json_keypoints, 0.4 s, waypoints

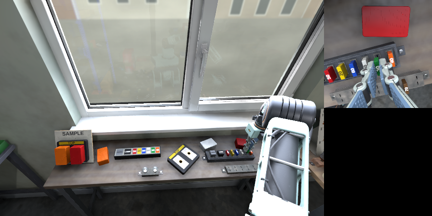R 630 -223 83, 1 0 -100, 27 -96 0, 8. Base. Camera 5 154 778, 78 17 -60, 22 -98 0
{"arm": {"points": [628.9, -223.5, 202.5, 625.9, -209.9, 82.5, 633.5, -237.1, 82.5]}, "base": [0.0, 0.0, 0.000]}

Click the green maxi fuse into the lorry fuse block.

{"arm": {"points": [628.5, -224.4, 197.0, 627.1, -214.7, 77.0, 632.5, -234.0, 77.0]}, "base": [0.1, 0.0, 0.000]}
